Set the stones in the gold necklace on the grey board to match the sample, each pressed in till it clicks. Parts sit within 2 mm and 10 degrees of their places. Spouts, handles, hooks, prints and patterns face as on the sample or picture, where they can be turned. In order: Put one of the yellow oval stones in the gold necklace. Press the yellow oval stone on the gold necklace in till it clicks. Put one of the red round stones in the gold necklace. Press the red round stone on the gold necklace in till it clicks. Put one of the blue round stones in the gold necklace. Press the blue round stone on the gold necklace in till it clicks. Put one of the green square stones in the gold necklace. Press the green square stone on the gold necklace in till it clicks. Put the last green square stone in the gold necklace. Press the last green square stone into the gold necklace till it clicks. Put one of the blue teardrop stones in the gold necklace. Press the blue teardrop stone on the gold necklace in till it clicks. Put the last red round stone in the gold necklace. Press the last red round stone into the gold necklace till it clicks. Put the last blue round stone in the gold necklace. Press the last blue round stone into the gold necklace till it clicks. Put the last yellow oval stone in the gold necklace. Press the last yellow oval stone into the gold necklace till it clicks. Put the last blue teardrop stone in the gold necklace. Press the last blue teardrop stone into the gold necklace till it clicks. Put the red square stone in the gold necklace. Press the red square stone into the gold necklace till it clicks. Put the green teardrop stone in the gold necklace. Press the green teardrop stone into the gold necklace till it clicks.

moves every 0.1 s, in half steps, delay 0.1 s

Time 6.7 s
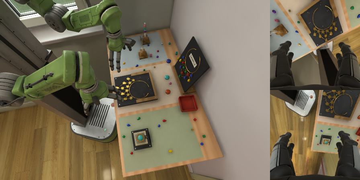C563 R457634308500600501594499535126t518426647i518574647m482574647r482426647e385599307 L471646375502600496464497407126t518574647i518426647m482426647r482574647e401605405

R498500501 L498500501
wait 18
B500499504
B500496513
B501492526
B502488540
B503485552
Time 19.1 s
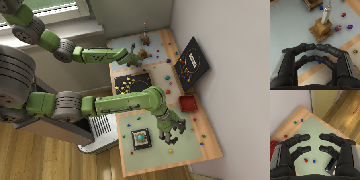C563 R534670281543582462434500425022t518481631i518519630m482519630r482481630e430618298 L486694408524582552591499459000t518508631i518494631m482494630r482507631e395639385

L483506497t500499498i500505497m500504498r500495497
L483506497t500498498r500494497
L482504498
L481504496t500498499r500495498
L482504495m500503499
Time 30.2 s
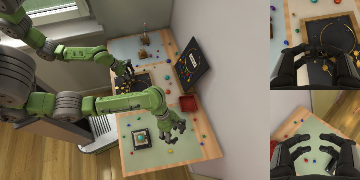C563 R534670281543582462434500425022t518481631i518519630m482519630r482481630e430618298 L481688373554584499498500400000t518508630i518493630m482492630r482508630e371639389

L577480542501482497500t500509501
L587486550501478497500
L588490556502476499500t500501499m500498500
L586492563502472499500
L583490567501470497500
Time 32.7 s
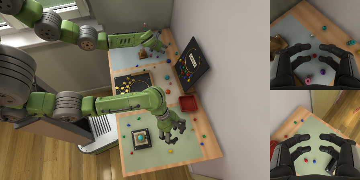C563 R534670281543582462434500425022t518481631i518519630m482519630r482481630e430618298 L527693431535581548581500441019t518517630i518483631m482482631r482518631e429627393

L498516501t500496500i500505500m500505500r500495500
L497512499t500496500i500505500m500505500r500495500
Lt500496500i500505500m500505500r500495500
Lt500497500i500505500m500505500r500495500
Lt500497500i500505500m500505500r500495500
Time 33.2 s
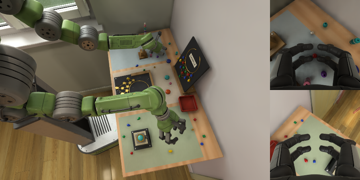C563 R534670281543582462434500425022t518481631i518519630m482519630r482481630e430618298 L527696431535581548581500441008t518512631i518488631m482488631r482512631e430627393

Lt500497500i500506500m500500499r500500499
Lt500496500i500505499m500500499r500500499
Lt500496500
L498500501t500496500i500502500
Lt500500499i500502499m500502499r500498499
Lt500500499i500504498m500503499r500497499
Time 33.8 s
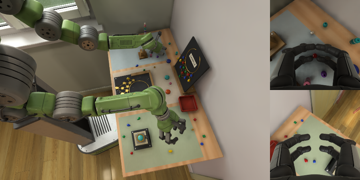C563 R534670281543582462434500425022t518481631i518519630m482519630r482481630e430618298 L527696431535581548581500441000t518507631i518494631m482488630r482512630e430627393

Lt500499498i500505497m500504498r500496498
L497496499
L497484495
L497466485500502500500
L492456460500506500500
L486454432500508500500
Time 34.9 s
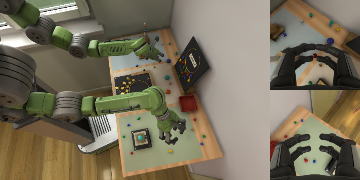C563 R534670281543582462434500425022t518481631i518519630m482519630r482481630e430618298 L520683405541580543573500431000t518508630i518495630m482488630r482512630e418632385

L442494414500514500500
L437496417498516501500t500499499
L432498420498516501500
L427502426500516500500
L420506431500514500500
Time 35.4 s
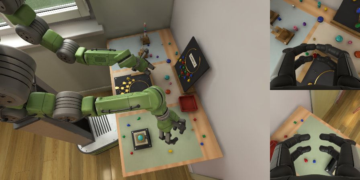C563 R534670281543582462434500425022t518481631i518519630m482519630r482481630e430618298 L504682383547581537563499422000t518508630i518496630m482488630r482512630e403636381

L415510439500514500500
L416512446501514502500
L423516458501510502500
L436520469498508501500i500502499
L456522481
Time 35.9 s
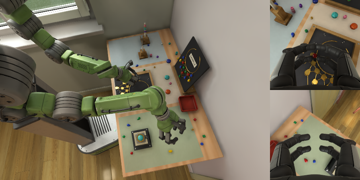C563 R534670281543582462434500425022t518481631i518519630m482519630r482481630e430618298 L484685368550580532553500415000t518508630i518496630m482488630r482512630e385639384

L474520491
L488512496500502500500
hold
L498500501500500500500
hold
hold
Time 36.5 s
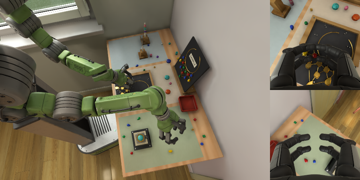C563 R534670281543582462434500425022t518481631i518519630m482519630r482481630e430618298 L479689366551581530552500414000t518508630i518495630m482488630r482512630e381640386

L497506499
L498512501
L498514501t500499499
L498510501m500504499r500496499
L497508499t500501500i500498499m500502499r500498499
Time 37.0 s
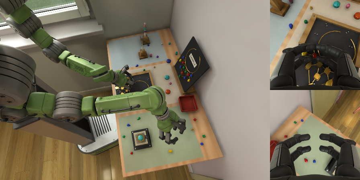C563 R534670281543582462434500425022t518481631i518519630m482519630r482481630e430618298 L479691366551581530552500414000t518509630i518495630m482488630r482512630e381640386

Lt500505500i500492500m500499500r500501500
L496502501t500507501i500489501m500497500r500503500
hold
L498500501t500503500
L498496501i500498500
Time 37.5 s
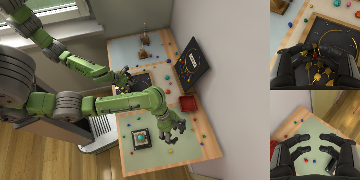C563 R534670281543582462434500425022t518481631i518519630m482519630r482481630e430618298 L479692366551581530552500414014t518515631i518485631m482486631r482515631e381640386

L498492501
L497486499
L497486499
L498488501
L498492501
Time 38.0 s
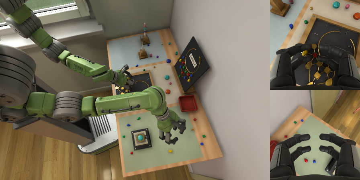C563 R534670281543582462434500425022t518481631i518519630m482519630r482481630e430618298 L479690366551581530551500414015t518516630i518484631m482485631r482515631e381640386

hold
hold
hold
L507500503500494500500t500494501i500505500m500505500r500495500
L512500507500490500500
L509498506500488500500t500495500i500505500m500505500r500495500
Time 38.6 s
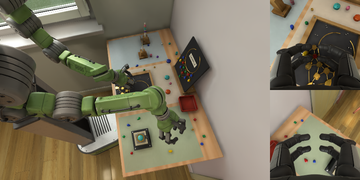C563 R534670281543582462434500425022t518481631i518519630m482519630r482481630e430618298 L480689367550581532554500416011t518513631i518486631m482487631r482513631e382640386

L502498503500488500500t500496500i500506500m500505500r500495500
L498504501t500496500i500505500m500505500r500495500
L496510501i500506500m500505500r500495500
L496512501i500502499m500501499r500498499
L495516503t500496497i500507496m500506497r500493496
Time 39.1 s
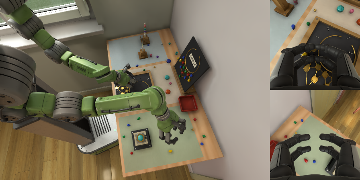C563 R534670281543582462434500425022t518481631i518519630m482519630r482481630e430618298 L481690367548581535559500419000t518507631i518493631m482494630r482507631e384640384

L493520504t500495496i500509494m500508496r500491495
L493524504t500498498i500504498m500503500r500496499
L493524504t500499499
hold
Li500502498m500502501r500497500
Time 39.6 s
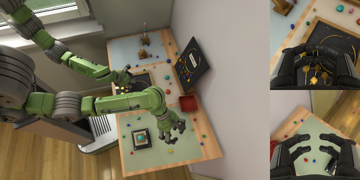C563 R533670281543582462434500425022t518481631i518519630m482519630r482481630e430618298 L482691367548581534559499419000t518507631i518495630m482495628r482506629e385640384

hold
Lt500499499m500501501
Lr500498500
R501498502t500501500i500499500m500499500r500501500 L492520506
R513494498500496500500 L492506506
R530492494500490500500 L490488507i500502499m500500502r500499501
R553502489499482498500 L493468519t500502500i500498500m500496502r500502501
R571518484499474498500 L496450534501498497500t500508501i500491500m500490501r500509501
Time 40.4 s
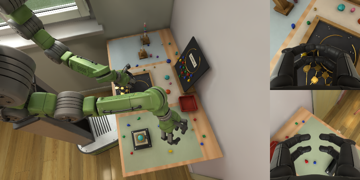C563 R537670280544582464436500423020t518482631i518518630m482518630r482482630e432618298 L481690368547581535559500419000t518507630i518494630m482494629r482507629e384640384

R583530480499468498500 L490442557500496500500t500511501i500487501m500486501r500513501
R588538480501466497500 L487436574500496500500t500510501
R586544481501466497500 L488432585500494500500t500505499
R581548481499466496500 L488434590500494500500t500502499m500498500
R571546484499472496500 L489436592501494502500
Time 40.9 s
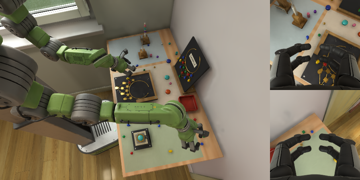C563 R559678276553582476459500409020t518482631i518518630m482518630r482482630e449619295 L479675383546581535561499421021t518519631i518482631m482480631r482519631e378637388

R554542488501478497500 L488438593503494501500
R534534494501486497500 L488438593503492501500m500501500r500499500
R517526496499492498500 L487440595500492500500t500499500
R504514499 L487442595500492500500
L487444595
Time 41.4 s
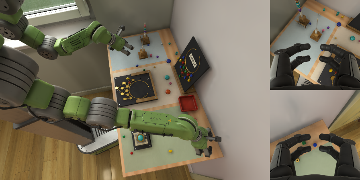C563 R572689273557581485475500403020t518482631i518518630m482518630r482482630e462619292 L476659408544582537565499424023t518519630i518481631m482480631r482520631e376634388

L487454588501494502500
L488466575501494502500
L492482553
L495494535
L497500517502498499500
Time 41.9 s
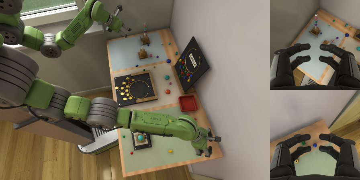C563 R572689273557581485476500403020t518482631i518518630m482518630r482482630e462619292 L474648428542582539569500427022t518519630i518481631m482481631r482519631e380631388

L496500505
hold
hold
R500510500
R501522502 L498500501
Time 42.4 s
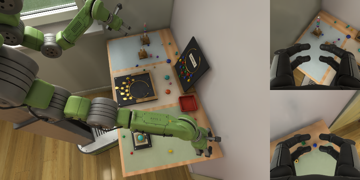C563 R572689273557581485476500403020t518482631i518518630m482518630r482482630e462619292 L473648431542582540569500428022t518519630i518481631m482481631r482519631e380631388

R500526500
R500520500
R496516501
R497510502
R498506501
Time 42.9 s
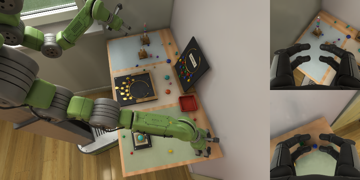C563 R573695273557581485476500403020t518482631i518518630m482518630r482482630e464621291 L474648431542582540569500428022t518519630i518481631m482481631r482519631e380631388

R498502501
R497502499
hold
hold
R497500499t500504500i500495500m500495500r500505500
hold
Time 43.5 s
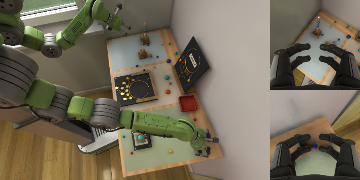C563 R573696273557581485476500403019t518482631i518518630m482518630r482482630e464621291 L473648431542582540569500428022t518519630i518481631m482481631r482519631e380631388

R497498499t500504500i500495500
Rt500503500i500495500m500495500r500504500
R498498501t500503500i500495500m500496500r500504500
Rt500503500i500495500m500496500r500504500
Rt500504500i500495500m500501500r500499500
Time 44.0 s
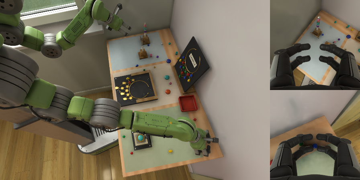C563 R573696273557581485476500403006t518488631i518510631m482512631r482488630e464621291 L473648431542582540569500428022t518519630i518481631m482481631r482519631e380631388

Rt500504500i500495500m500500499r500499500
Rt500504500i500496500m500500499
Rt500504500
Rt500501498i500497498m500498499r500502499
Rm500497499r500503499
R497496502t500501498i500496497m500496499r500504499
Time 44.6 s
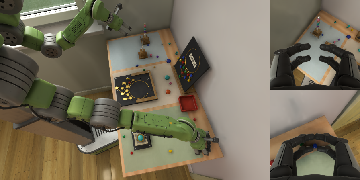C563 R573696273557581485476500403000t518493631i518506631m482512630r482488630e464621291 L473648431542582540569500428022t518519630i518481631m482481631r482519631e380631388

R492484513501500502500i500496498
R487470528502498503500
R477464556503494508500
R464468579503490512500
R453474594503488515500
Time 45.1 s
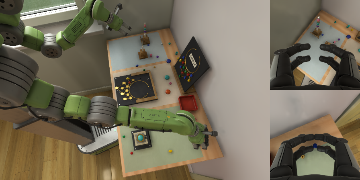C563 R569691282554583488479500402000t518492630i518505630m482512631r482488631e461620293 L473648431542582540569500428022t518519630i518481631m482481631r482519631e380631388

R448478598502488513500
R443484598502488513500
R441488595502486513500
R437490593502486511500i500497499e464494522
R434492592501486509500e460492520 Le503502501
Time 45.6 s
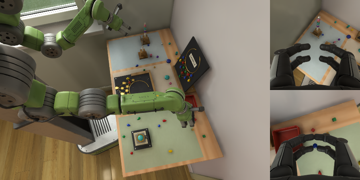C563 R555687307545589495490499400000t518492630i518505630m482512631r482488631e452619300 L473649431542582540569500428022t518519630i518481631m482481631r482519631e380631388

R430492590502486506500
R427494588502486506500i500498498
R424492587502486503500t500501499
R423494586501486502500
R420496582502486499500
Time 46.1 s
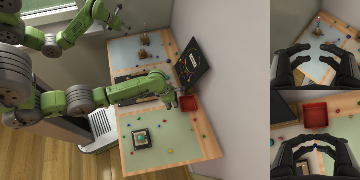C563 R536685330542591501502500400000t518492630i518505630m482512631r482488631e439619304 L473649431542582540569500428022t518519630i518481631m482481631r482519631e380632388

R418498579501486497500
R416498576501486494500i500498499
R415498574502486492500
R411500572503486491500
R409502569503486491500
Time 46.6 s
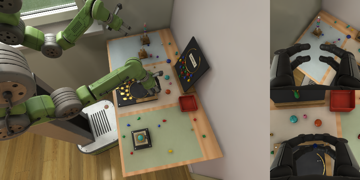C563 R514684351546589506515499401000t518492630i518505630m482512631r482488631e425620302 L473648431542582540569500428022t518519630i518481631m482481631r482519631e381632388

R405504564504486488500e464500471
R406506561504488485500e472502468
R414508551506490487500e480504470
R426512540505490489500
R447516526503492493500
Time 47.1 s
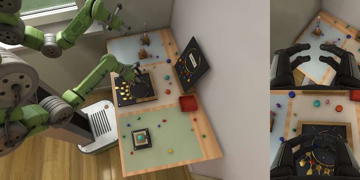C563 R491686367555582514525500403000t518492630i518505630m482512631r482488631e417621295 L473649431542582540569500428022t518519630i518481631m482481631r482519631e381631388

R468518514502496496500
R486512504
hold
hold
hold
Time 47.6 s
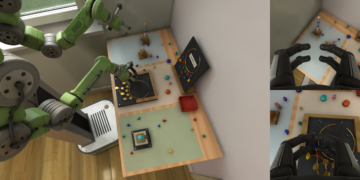C563 R485689370557581517528500404000t518492630i518505630m482512631r482488631e416622292 L473649431542582540569500428022t518519630i518481631m482481631r482519631e381631388

hold
R496504501
R492512503
R494514502
R497510499
R499508498t500499500i500501500m500498499r500502499
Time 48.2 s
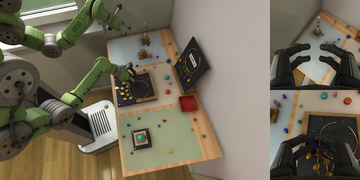C563 R484691370557581516528500404000t518492630i518505630m482512631r482488631e416623292 L473648431542582540569500428022t518519630i518481631m482481631r482519631e381631388

R499506498t500495500i500507500m500501499r500499499
Rt500493501i500510501m500503500r500497500
Ri500509501
hold
R497498499t500499500
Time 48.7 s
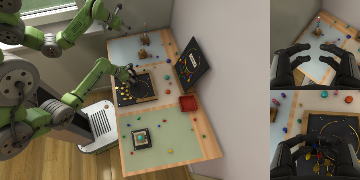C563 R485692370557581517528500404012t518486631i518513631m482514631r482486631e416624293 L473648431542582540569500428022t518519630i518481631m482481631r482519631e381631388

R497492499
R499486498
R500486500
R500488500
hold
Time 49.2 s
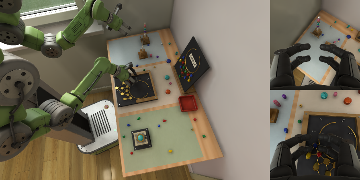C563 R484690370557581517528500404015t518485631i518515631m482515631r482485631e416623292 L473648431542582540569500428022t518519630i518481631m482481631r482519631e381631388

hold
hold
R506498501t500506500i500495500m500495500r500505500
R511498502
R509498503i500495500m500495500r500505500
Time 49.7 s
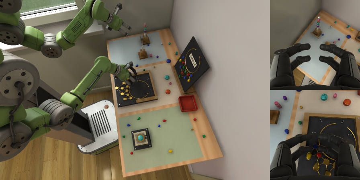C563 R485689371557581517528500404010t518488631i518514631m482513631r482487631e416623293 L473648431542582540569500428022t518519630i518481631m482481631r482519631e381631388

R503500501t500504500i500494500m500495500r500505500
R499504498t500503500i500494500m500495500r500505500
R499510498t500504500i500494500m500495500r500505500
R499512498t500502499i500499499m500499499r500501499
R498514497t500504497i500493495m500493496r500506496
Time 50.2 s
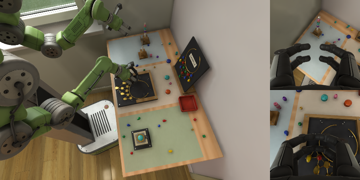C563 R487690371557581517528501404000t518493631i518506632m482507631r482494631e416623294 L473648431542582540569500428022t518519630i518481631m482481631r482519631e381631388

R497520495t500502498i500496497m500496498r500504498
R497522495
R497522495
R496522493m500497500r500503500
Rt500501499
Rr500502500
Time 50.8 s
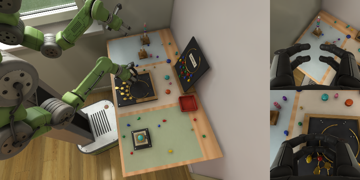C563 R487691371557580517528501404000t518493630i518506630m482507628r482494628e417624294 L473648431542582540569500428022t518519630i518481631m482481631r482519631e381631388

hold
Rm500497501
R497518492
R496504493t500498500i500501500m500501502r500498502
R495488489t500492501i500508500m500508502r500491502
R495476475499506498500t500489502i500512500m500513502r500487502
R493472454501512497500t500491500i500511500
R486478425501520494500e474494450
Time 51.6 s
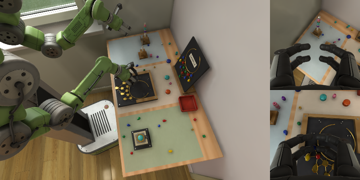C563 R486689369557581516526500404010t518486631i518512630m482513630r482487630e416623292 L473649431542582540569500428022t518519630i518481631m482481631r482519631e381632388

R483484403501528494500
R482488391501532494500
R480492388498534494500
R479496386498534494500m500499500r500501500
R480498388498534494500
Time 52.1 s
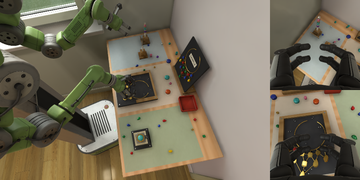C563 R482684344562578502503501400021t518481630i518518630m482519631r482481631e407619277 L473648431542582540569500428022t518519630i518481631m482481631r482519631e381632388

R482500387498536494500
R481502385497536495500
R479504386497536495500
R479504389497536495500
R480506388497534495500
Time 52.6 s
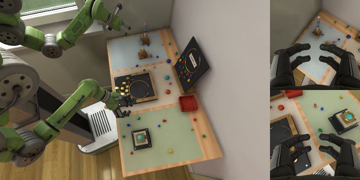C563 R477684314563576482472501404021t518481630i518518630m482518631r482482631e395621263 L473648431542582540569500428022t518519630i518481631m482481631r482519631e381632388

R480510391497534495500
R481512400497530495500
R485514416497524495500
R490516442496518498500
R493516464497510499500
